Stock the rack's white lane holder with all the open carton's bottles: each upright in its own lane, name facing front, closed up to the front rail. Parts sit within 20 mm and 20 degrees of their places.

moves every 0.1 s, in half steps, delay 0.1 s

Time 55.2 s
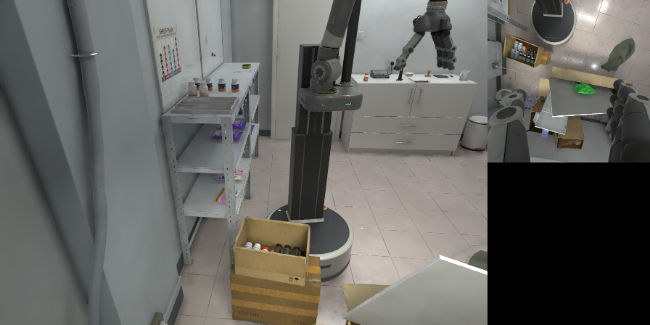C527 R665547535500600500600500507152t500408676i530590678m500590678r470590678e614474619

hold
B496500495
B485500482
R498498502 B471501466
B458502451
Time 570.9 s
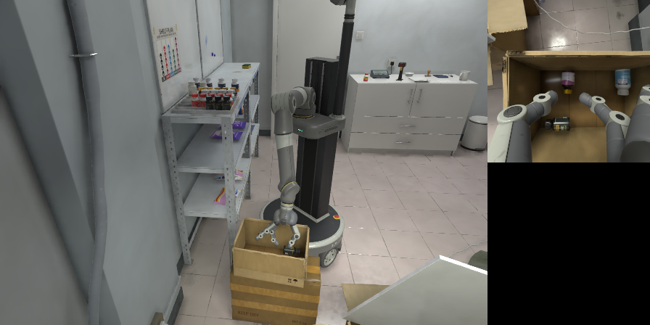C527 R542757527490594468404500529040t500467676i530624657m500530678r470623658e542595579

R500590502
R500576502
R500558502
R500534502
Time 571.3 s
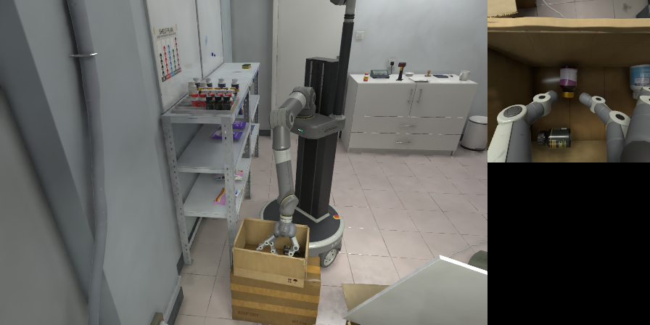C527 R541774527490594467404500528040t500467676i530624657m500530678r470623658e540614578

hold
hold
hold
R502522500
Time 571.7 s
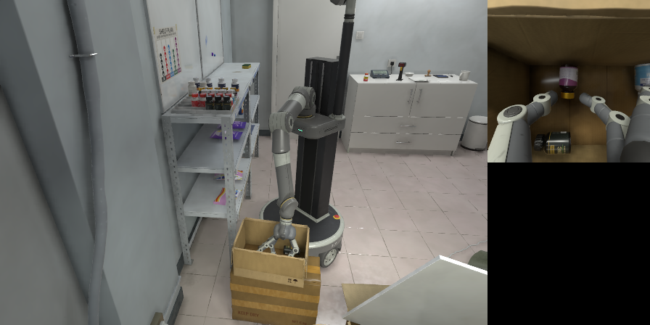C527 R541777527490594467404500528040t500467676i530624657m500530678r470623658e540618578

R502542500
R502550500500502500500
R500546500
R500536502
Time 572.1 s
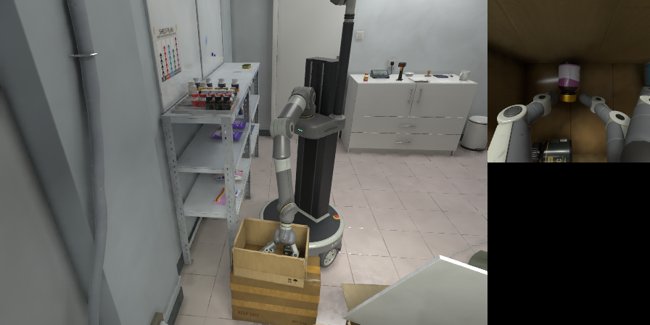C527 R542786527490594467404500529040t500467676i530624657m500530678r470623658e541625579

R500526500
R500520500
R500518500
hold
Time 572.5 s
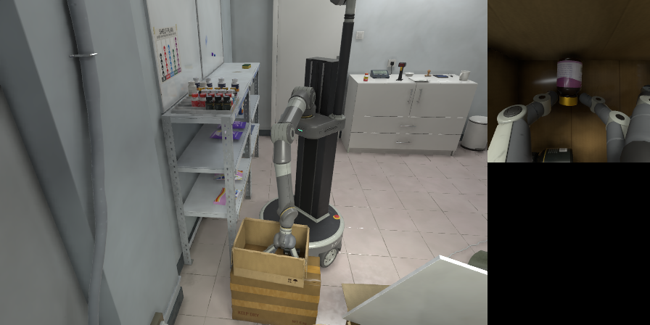C527 R542792527490594467404500529040t500467676i530624657m500530678r470623658e542632579

R500502500
hold
hold
Rt500505500m500494500
hold
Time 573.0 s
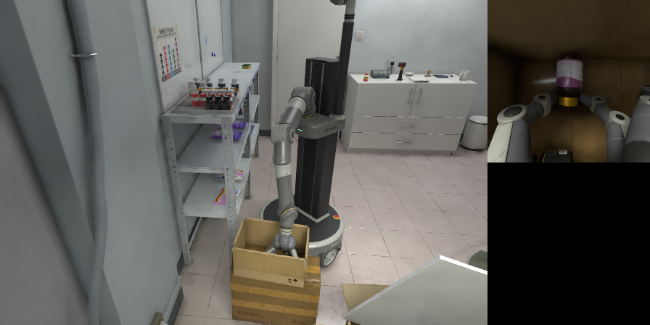C527 R542793527490594467404500529040t500467676i530624657m500530678r470623658e543634580

Rt500505500m500494500
Rt500505500m500494500
Rt500502499i500499500m500495498r500500499
Rt500502499i500497503m500494498r500498502
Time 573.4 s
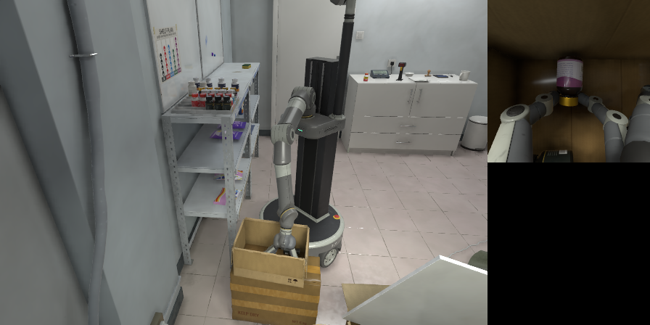C527 R542793527490594467404500529031t500472676i530624657m500526679r470623658e543634580

R500488500502500498500i500495504r500496503
R498464498504500498500t500503499i500492506m500496498r500497502
R496450496512500497500
R496448494523500494500i500493505m500496499r500501499
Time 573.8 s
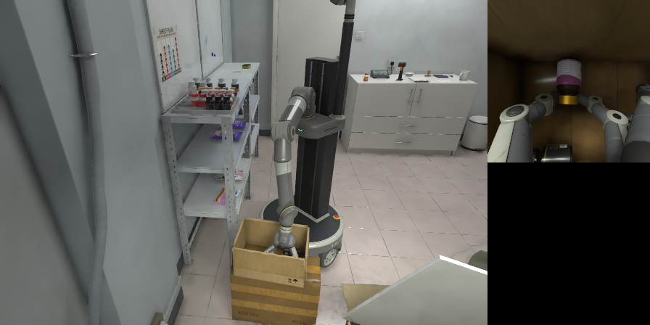C527 R541788527491595469404500529031t500471676i530617663m500525678r470615665e543630579

R497446486529500490500i500495504
R497444482531500490500e619474469
R497448484533500493500e590496483
R497454490533498493500e563514491
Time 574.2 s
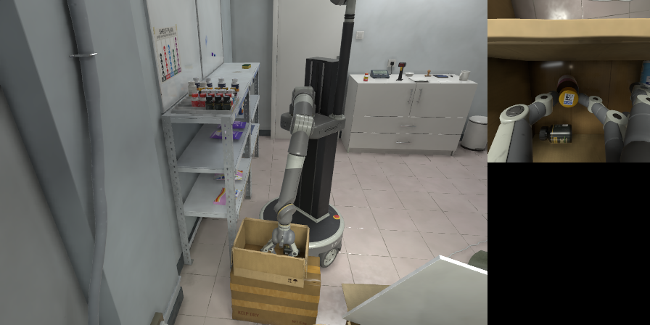C527 R541777525498599489404501529030t500471676i530612667m500525678r470613667e563620571

R497458490533498491500e536530497
R497458488533500491500e514536503
R497450492529500492500
R498432496518498495500
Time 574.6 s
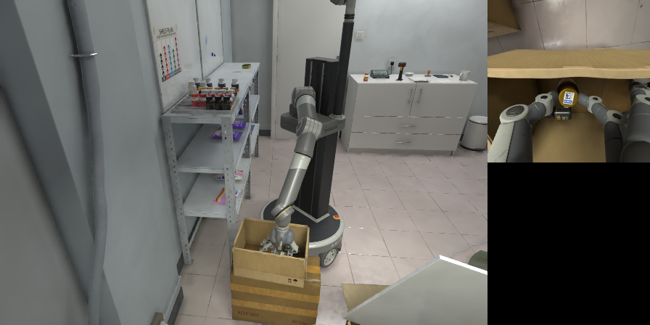C527 R541767523505599512404501529030t500471676i530611667m500525678r470613667e572624570

R498412496504500500500
R500400498492500503500
R502398502486500505500
R502398504484500505500
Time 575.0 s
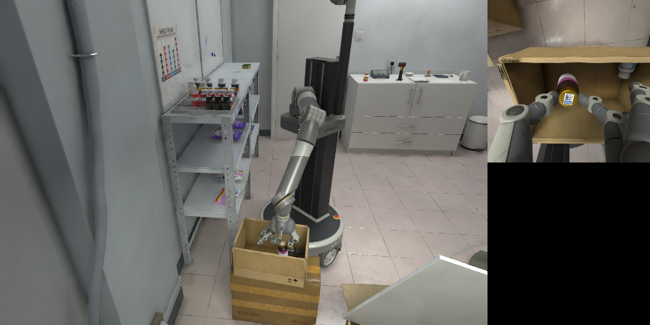C527 R540748523504599512404500529030t500471676i530611668m500525678r470613667e574610569

R502408504486498505500
R500428504488500505500
R500456502492500503500
R500480500
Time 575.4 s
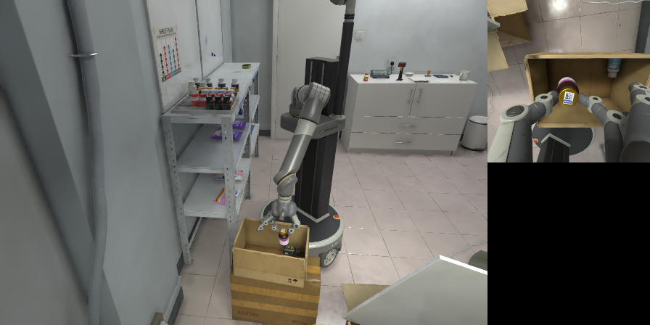C527 R540730523500600500404500529030t500471676i530611668m500525678r470613667e577586573

hold
hold
hold
hold
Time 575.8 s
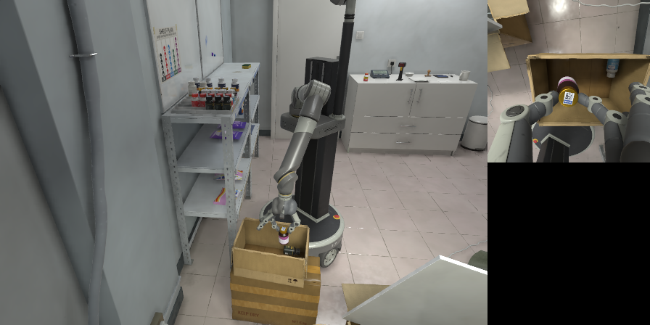C527 R540729523500600500404500529030t500471676i530611668m500525678r470613667e578583573

R491474509502504500500
R482446521502506500500t500506499i500498501m500492498r500503498
R473418534502508500500t500508498i500495503m500489497r500500499
R464402543502512500500i500493504r500498501
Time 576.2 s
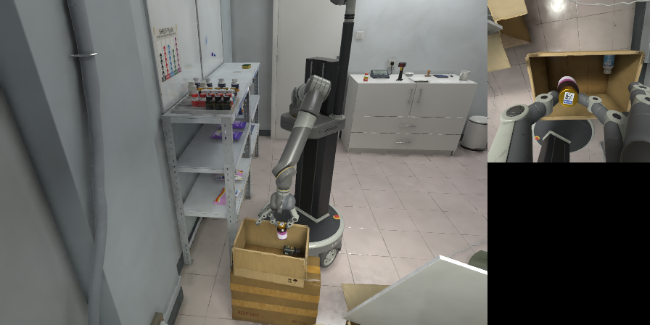C527 R538721526500600501405500532029t500472676i530610668m500524678r470613667e578578575

R462392545504514500500t500508497i500492505m500488496r500496502
R460386547504514500500i500492505r500499501
R462384547504514500500t500508498i500493504
R460384549506514500500r500503498
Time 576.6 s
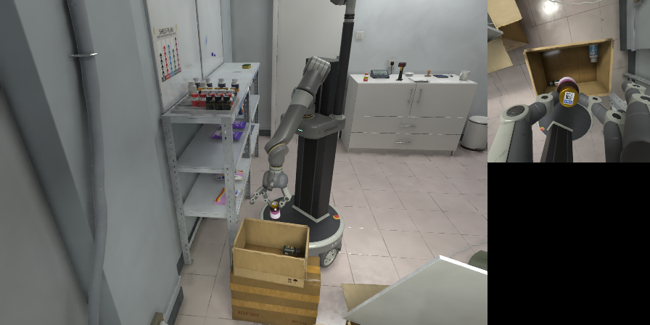C527 R530697536499600502409499541028t500472675i530601674m500524678r470605672e578560584

R460384549506514500500
R460384549506514500500
R462384549506512502500i500498501e510446553
R462386549506512502500e510450553
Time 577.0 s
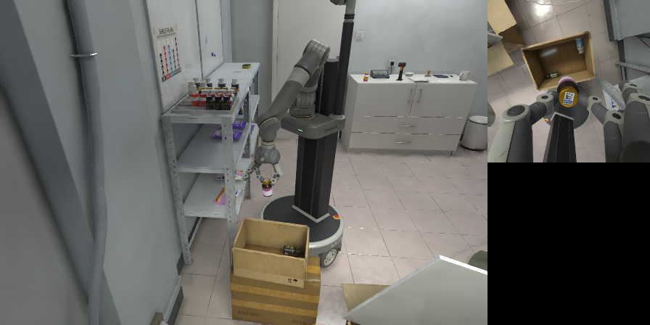C527 R521672547499600504414497551028t500472676i530598675m500524678r470606672e579544596

R462386549506514500500e504452554
R462384549506514500500e502456556
R462384551506514500500
R464384549506514500500
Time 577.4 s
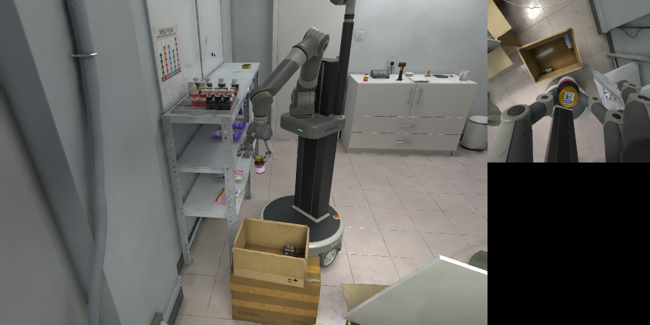C527 R513647558498600506420495559028t500472676i530597676m500524678r470605672e580533609

R464384549504514502500
R464384551504514502500
R462384553506514502500
R460386553506514500500
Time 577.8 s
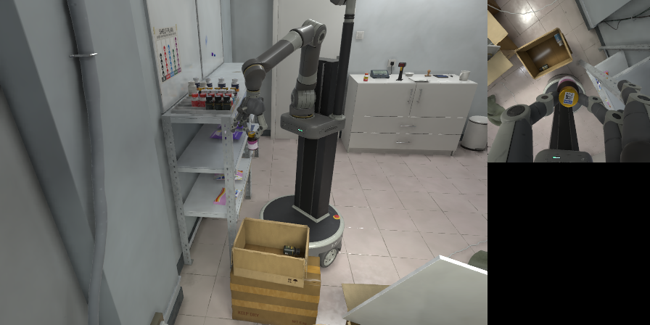C527 R506625567497600508426493566028t500472676i530597676m500524678r470605672e579525623

R455392557506514500500
R453396564506514502500
R450400570504514502500
R448404572504514502500e487494517
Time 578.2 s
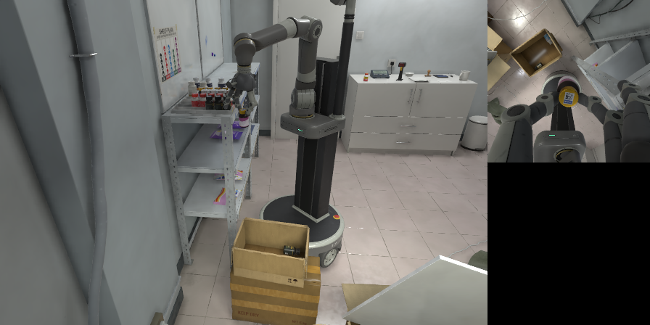C527 R496598582497599511434490575028t500472676i530597676m500524678r470605672e576520633

R442412578506514502500
R437420581506514502500
R431430589504514502500
R426440592504514502500
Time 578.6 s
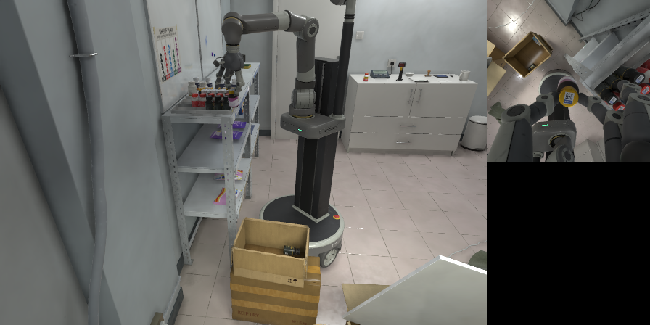C527 R483580600496599514443487581028t500472676i530597676m500524678r470605672e573519637

R424450594504514502500
R424460596504514502500
R422474598504514502500
R420484600504512504500
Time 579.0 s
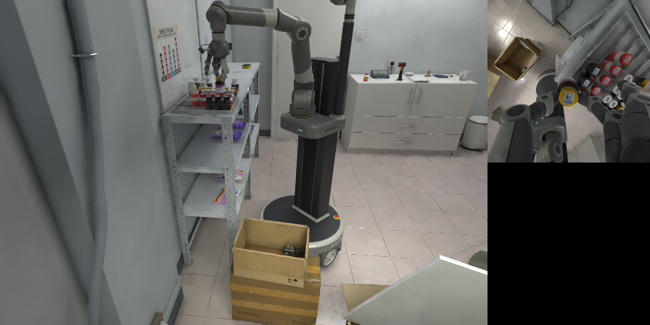C527 R466570621496599516452484586028t500472676i530597676m500524678r470605672e564521635

R418490600504512504500
R420494602504514504500
R421496604504514504500
R423496604504512506500
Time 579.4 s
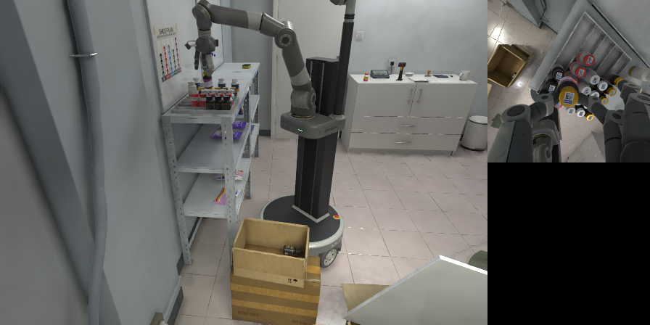C527 R448568643496598518461482590028t500472676i530597676m500524678r470605672e548527633

R425498606504512506500
R427500607504512506500
R430508601502510506500
R439516591502510504500
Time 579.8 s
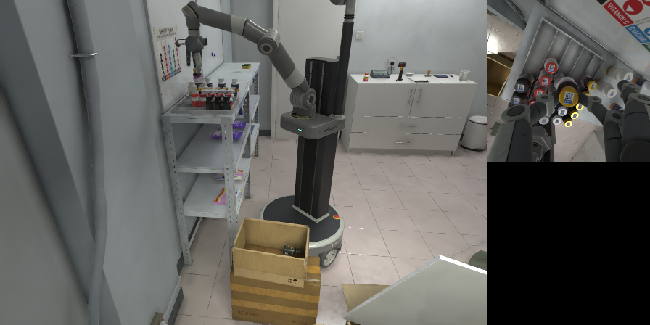C527 R432568666496598521470479593028t500472676i530597676m500524678r470605672e529534639

R454522571
R468524546502502504500
R486514521
hold
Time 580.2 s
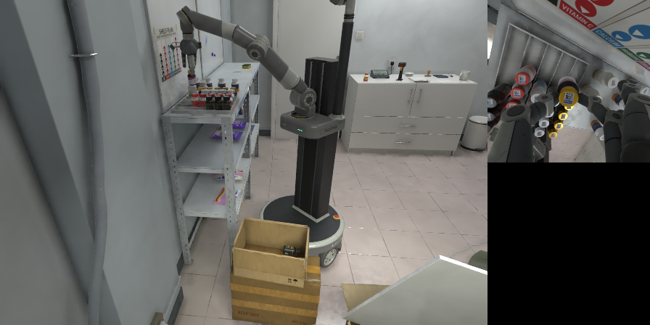C527 R423573680495598522474478594028t500472676i530597676m500524678r470605672e517541647

R500498496
hold
hold
hold
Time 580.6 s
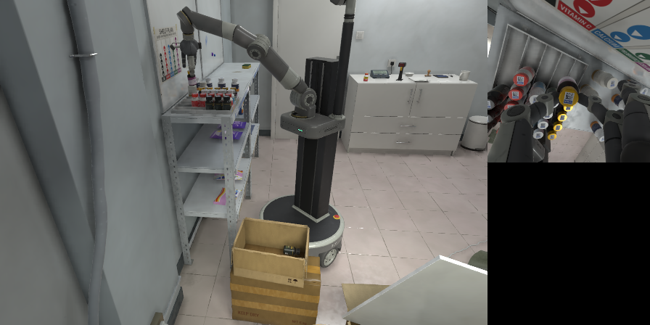C527 R423573680494597522474478594028t500472676i530597676m500524678r470605672e517541647

R500498498
R500498496
R500498498
hold
hold
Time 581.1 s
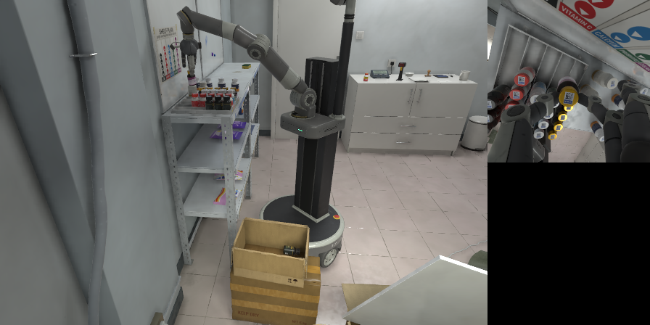C527 R423573680494597522474477594028t500472676i530597676m500524678r470605672e517541647

hold
R498524502496500498500e493510493
R496550502494500494500e491514489
R494566502
R498566502
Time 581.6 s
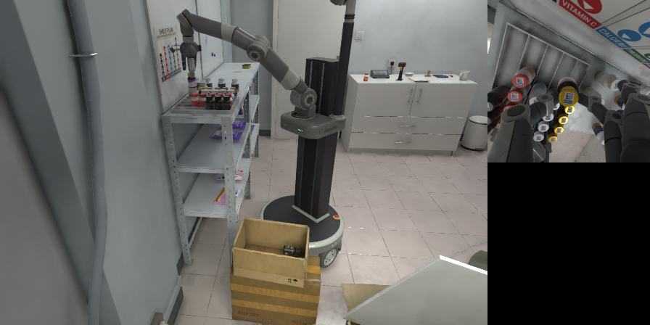C527 R423578680496598520474480594028t500472676i530597676m500524678r470605672e516543646

R502560500500502500500
R500552500
R498538500
R500522498
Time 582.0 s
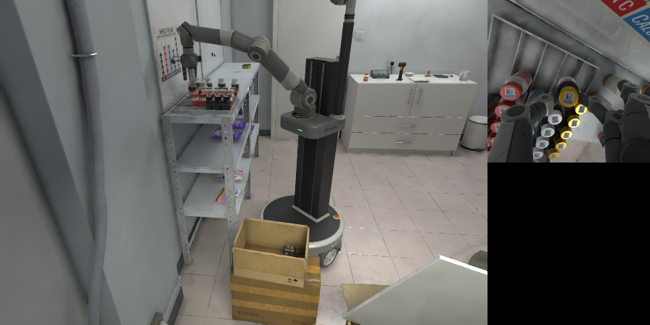C527 R422592680498598519474481595028t500472676i530597676m500524678r470605672e517543641

R501514492
R501512490498500500500
R500514496494500502500
R504516506488500503500
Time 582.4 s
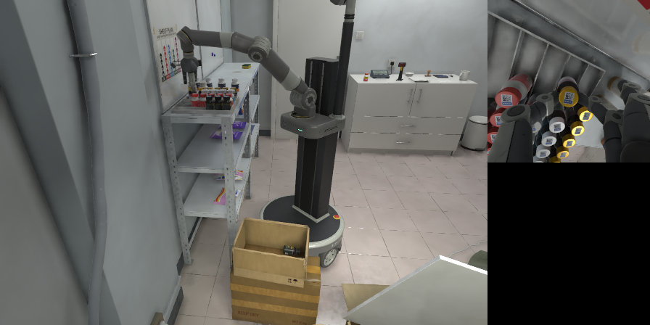C527 R422596679498598519474481595028t500472676i530597676m500524678r470605672e518543640

R507516519478500504500
R506512525474500504500
R506508521480500502500
R503506510490500501500
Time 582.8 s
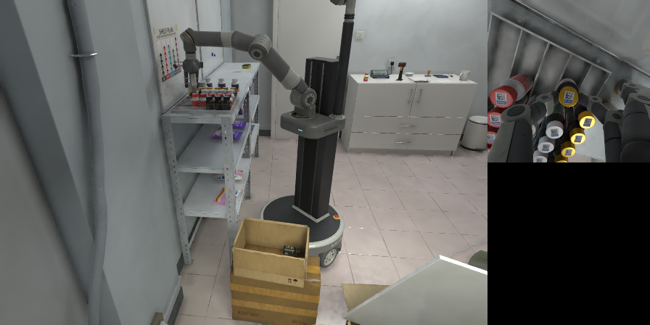C527 R423600682496600505474494596028t500472676i530597676m500524678r470605672e518541645

hold
hold
hold
hold
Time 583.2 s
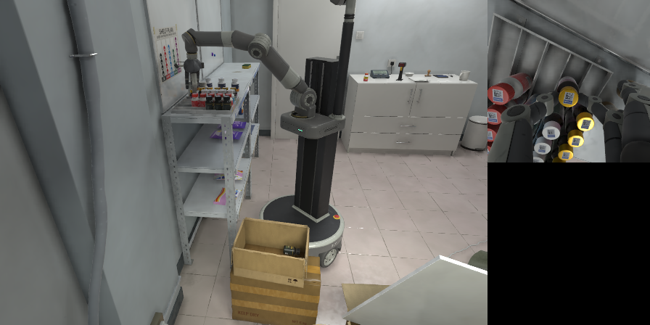C527 R423600683495600501474498597028t500472676i530597676m500524678r470605672e518540647

hold
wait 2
R500500502
hold
hold
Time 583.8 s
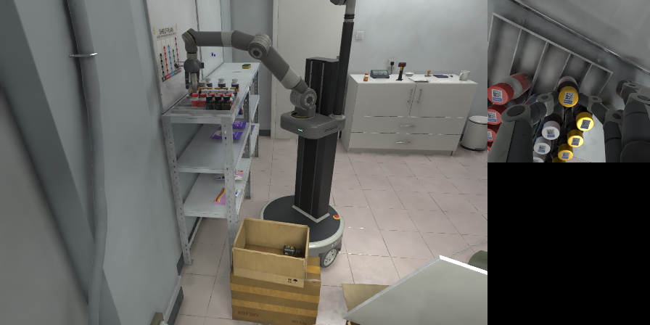C527 R423601683495600501474498597028t500472676i530597676m500524678r470605672e518540647

hold
Rt500504499m500494499r500501499
Rt500500499m500499500r500501500
Rt500498500m500501500r500501500
Rt500497500m500503500
Rt500496500m500504500
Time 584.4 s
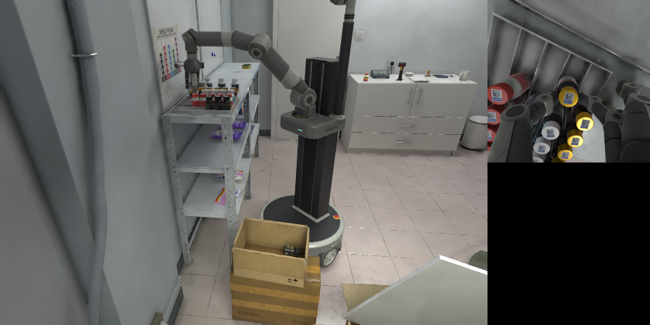C527 R423600684495600501474498597031t500471676i530597676m500525678r470605672e518540647

hold
Rt500498500i500505497m500503500r500504497
Ri500516491r500508495
R500500498504500500500i500520487m500502500r500514490
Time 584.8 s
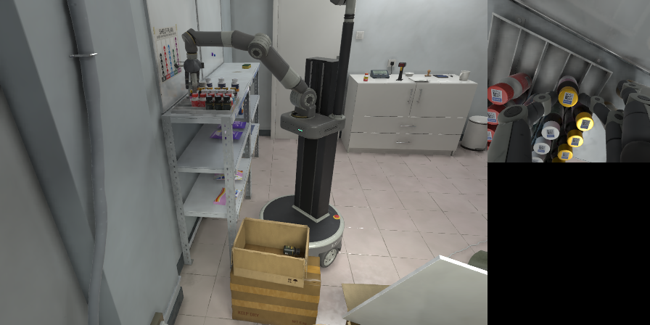C527 R423601684495600501474498597038t500467676i530597676m500529678r470605672e518540647

R500500496512500501500i500519487r500512491
R500498494520500502500t500498500i500513490m500502500r500508494
R498496494528500502500i500509493r500510492
R498498496528500502500i500505496m500502500
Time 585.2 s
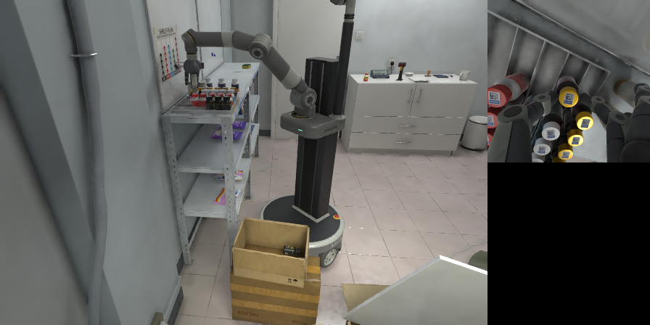C527 R423600683494599509474490596040t500467676i530619661m500531679r470616664e520540643

R498500496524500502500
R498498498516500501500i500501499r500503497
hold
hold
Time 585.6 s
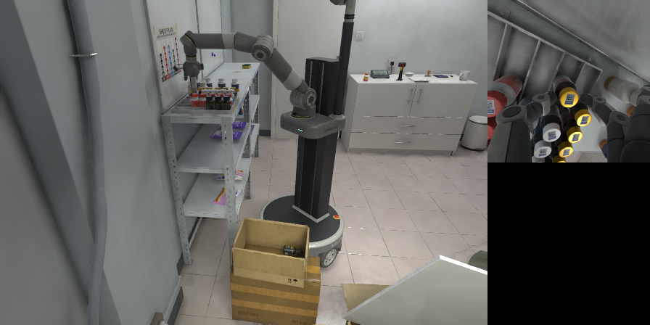C527 R423600682493596525475474593044t500465676i530624657m500532679r470624658e522541636

hold
Ri500502498
Rt500505500i500502498m500494500
hold
Rt500505500m500494500
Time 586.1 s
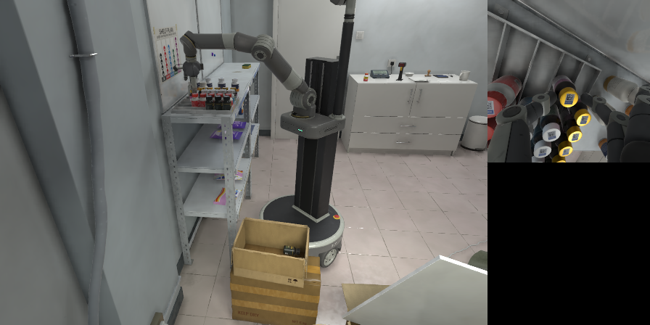C527 R423600683493596526475473593042t500466676i530623659m500532679r470625657e522541636

Rt500505500m500494499
Rt500501500m500498499
Rt500503499i500502498m500494498r500499501
Rt500505498i500499501m500490497r500494505
Rt500508497i500494505m500487496r500493506
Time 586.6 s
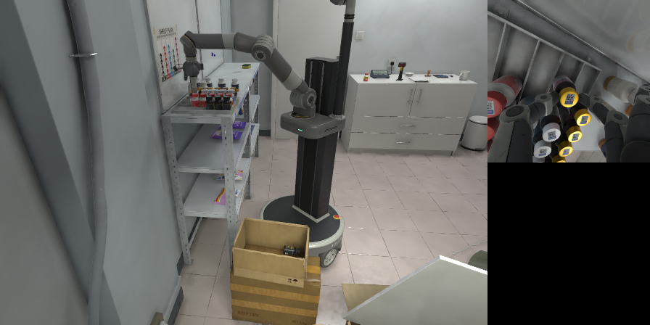C527 R423600683493596526475473593033t500470676i530622659m500527678r470624657e522541636

R500488500i500491507r500492506
R500466500t500508498i500491507r500492506
R500450500i500492506r500492506
R502444500i500492505r500492505
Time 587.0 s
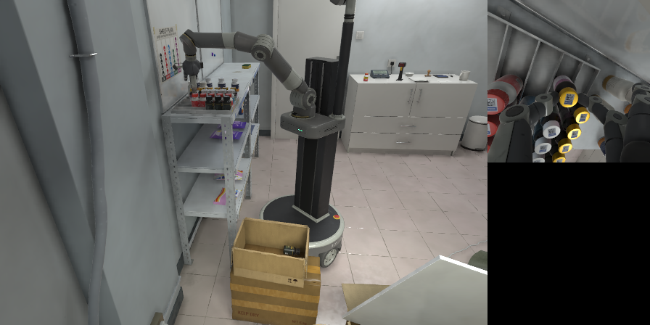C527 R423597682493596526475473593031t500471675i530614666m500525678r470616664e522541636

R500444500i500495503r500492505
R500446498i500497502r500492505
R500446500i500495503r500492505
R500446500r500492505
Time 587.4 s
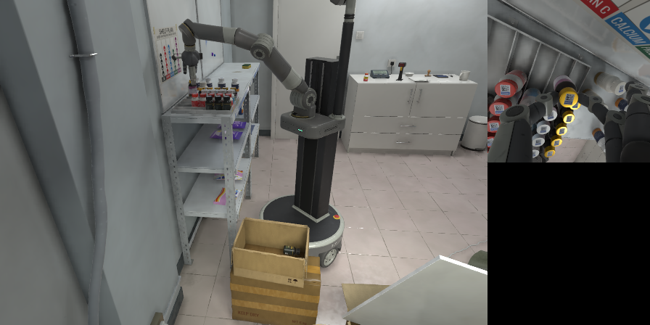C527 R423585682493596526475473593031t500471676i530607670m500525678r470606670e521540640

R500448506502500500500i500497501r500492504
R499452514i500498501
R499464536i500498501
R497484562i500496502m500489497r500498501
